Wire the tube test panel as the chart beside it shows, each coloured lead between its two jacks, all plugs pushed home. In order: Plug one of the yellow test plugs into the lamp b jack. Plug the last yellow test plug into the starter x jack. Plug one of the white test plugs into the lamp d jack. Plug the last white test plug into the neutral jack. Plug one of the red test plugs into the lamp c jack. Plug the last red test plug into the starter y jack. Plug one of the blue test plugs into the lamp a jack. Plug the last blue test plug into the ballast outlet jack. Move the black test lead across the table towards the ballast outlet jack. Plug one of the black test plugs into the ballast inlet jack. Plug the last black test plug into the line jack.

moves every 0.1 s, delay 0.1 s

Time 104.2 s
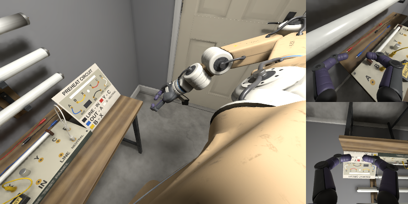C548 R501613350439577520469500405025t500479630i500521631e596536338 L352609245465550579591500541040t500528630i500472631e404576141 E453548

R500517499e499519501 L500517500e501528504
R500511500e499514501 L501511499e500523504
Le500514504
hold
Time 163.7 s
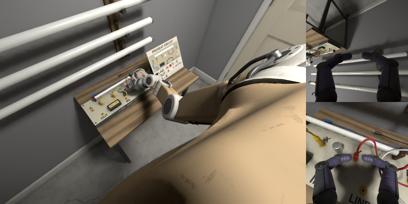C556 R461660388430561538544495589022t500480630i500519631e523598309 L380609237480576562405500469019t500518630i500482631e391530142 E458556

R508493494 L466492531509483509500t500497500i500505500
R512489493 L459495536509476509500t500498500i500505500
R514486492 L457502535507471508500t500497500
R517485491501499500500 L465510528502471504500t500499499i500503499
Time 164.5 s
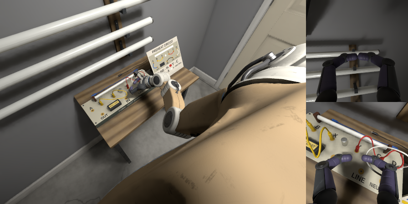C556 R471650382430561537538487592022t500480630i500519631e523602298 L355614255440568542439495421000t500510628i500494628e386571168 E458556

R515472494526473484500i500501500 L502523502494486488500i500495503e486483544
R515472493527471484500 L505525498493486486500t500502502e483472536
R515473493527470484500 L509531495492486481500e488475532
R516475492528470484500 L512532493492488480500e494485526
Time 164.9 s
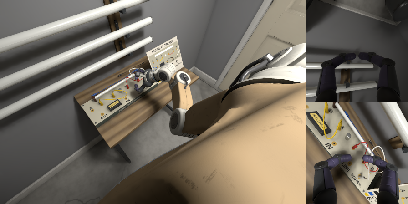C556 R476639379432564535497450586025t500479630i500521631e529604298 L356626256448581525455498411005t500512630i500490630e382568185 E458556

R517476492528469484500e533501523 L513527494494490482500e498493518
R518477490528468484500e549500528 L511518495496494487500e499497511
R518478488526469484500e559496530
R519480486526468484500e562490530 L503500499
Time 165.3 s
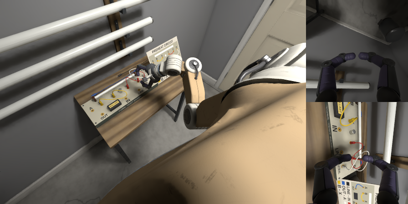C556 R483630375433567533453428551025t500479630i500521631e542604305 L360636253464593513465500406006t500512630i500489630e380563192 E458556

R520480485526468484500e564482530
R520481484526467485500e563474529
R521481483526467486500e561467527
R522481482526467485500e559459526
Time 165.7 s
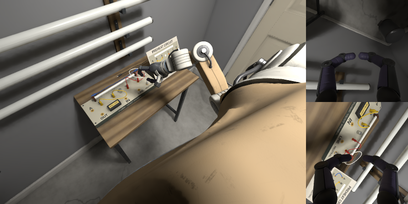C556 R490622370435570530426433497025t500479630i500521631e567599316 L360636253465593513465500406006t500512630i500489630e380563193 E458556

R523482481526467485500e555452524
R524483480525467486500e547453517
R525483478525466486500e537460509
R525483478524468486500e531464504
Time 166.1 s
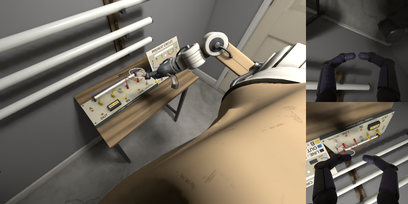C556 R499615362438573527428460443025t500479630i500521631e589581324 L360636253465593513465500406006t500512630i500489630e380563193 E458556

R525484477523469486500e529463502
R522486479520473488500e523470500
R517490484514480492500
R511494491509488495500
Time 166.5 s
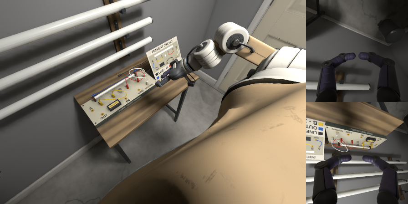C556 R509610354440576526454494411025t500479630i500521631e601567325 L360636253465593513465500406006t500512630i500489630e380563193 E458556

R505496496504494497500
R501498498501498499500
hold
hold
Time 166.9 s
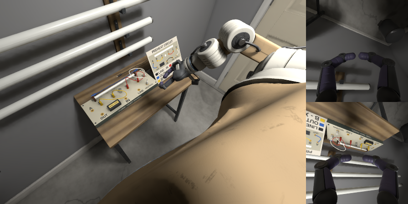C556 R510609352441577525461500408025t500479630i500521631e603566324 L360636253465593513465500406006t500512630i500489630e380563193 E458556

R501498499
hold
L500499498
hold
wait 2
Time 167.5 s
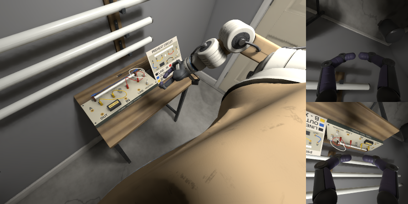C556 R510609352441577525461500408025t500479630i500521631e603566324 L360636253465593513465500406006t500512630i500489630e379563193 E458556

B501498497
B506490489
B512479478
B518468466
B522459456
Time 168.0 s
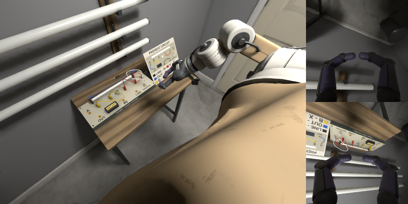C556 R511608353441577526461501408025t500479630i500521631e603566326 L360637254465593513465500406006t500512630i500489630e380563195 E458556

B527450448
B530444441
B532440437
B532439435
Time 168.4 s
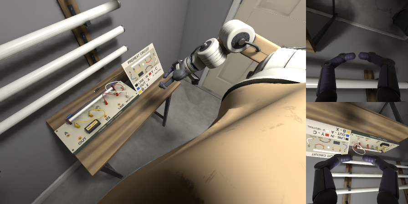C556 R511609353441577525461500408025t500479630i500521631e603566324 L360636253465593513465500406006t500512630i500489630e380563193 E458556

B531441438
B529444441
B525453450
B521461459
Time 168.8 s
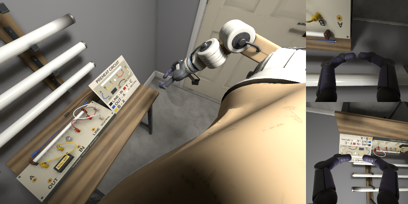C556 R510609352441577525461500408025t500479630i500521631e603566322 L360636253465593513465499406006t500512630i500489630e380563191 E458556

L499499496 B516472470
B510483482
hold
hold
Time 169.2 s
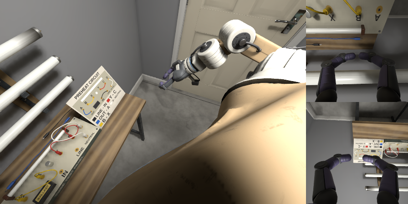C556 R510609351441576525461500408025t500479630i500521631e602566322 L359636252465593513465499406006t500512630i500489630e379563191 E458556

hold
hold
hold
R501499500 E504500
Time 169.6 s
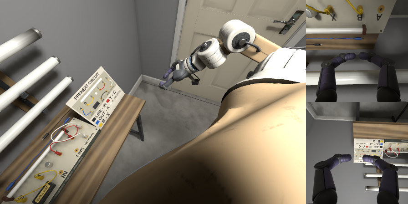C556 R510609352441577525461500408025t500479630i500521631e603566324 L360636253465593513465500406006t500512630i500489630e380563193 E458556

L500499498 E520500
E546499
E578498
E610496
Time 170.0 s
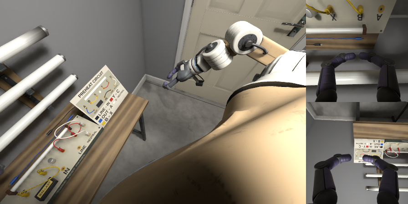C556 R518609351442577529455500411025t500479630i500521631e608566317 L361636261466593515460500409006t500512630i500489630e377563200 E461556

E635495
E654495
E665494
E667494
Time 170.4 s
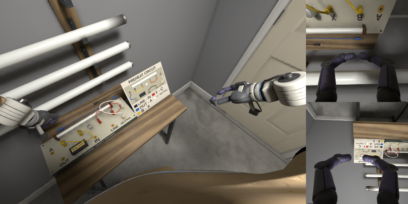C555 R572609328463577553418500443025t500479630i500521631e635566255 L392636324477593530421500439006t500512630i500489630e376563262 E490555

E659495
E643495
E618496
E587497
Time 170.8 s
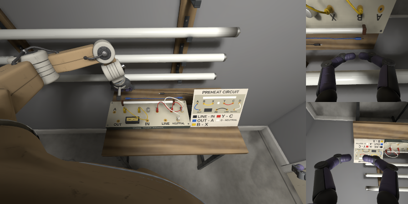C554 R616609263504577564400500506025t500479630i500521631e620566166 L472637372500593538400500502006t500512630i500489630e422564333 E528554

E552498
hold
hold
hold
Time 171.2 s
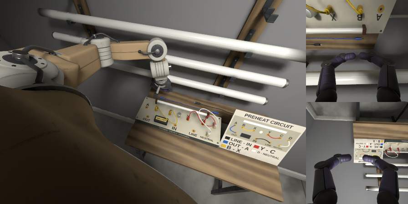C553 R620610227523577560406500535025t500479630i500521631e595567134 L514637374511593536405500531006t500512630i500489630e455564351 E546553

hold
hold
hold
L499508503499498500500e503500500
L500518508498496500500e505500500
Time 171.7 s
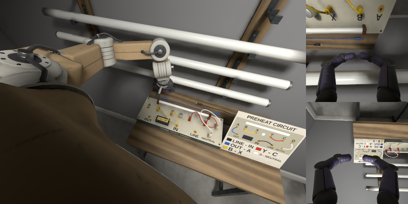C553 R620610226523577560407500536025t500479630i500521631e594567133 L516637374512593536405500532006t500512630i500489630e456564352 E546553

L500526513497494500500
L500531515497494500500
L499534514497494499500
L500534513498495499500
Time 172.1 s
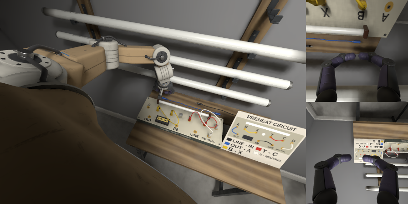C553 R620609226523577560407500536025t500479630i500521631e594566133 L516649379508594532403500524006t500512630i500489630e459566351 E546553

L500535510497495499500
L501535508497494500500
L501531504496494501500
L501527500495494501500
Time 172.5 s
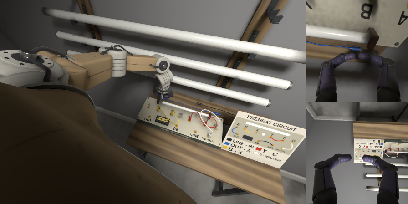C553 R620609226523577560407500536025t500479630i500521631e594567133 L517664383505596528401501516006t500512630i500489630e465571347 E546553

L501521498495494501500
L501515498496495501500
L502507502500498500500
L503502507505499500500
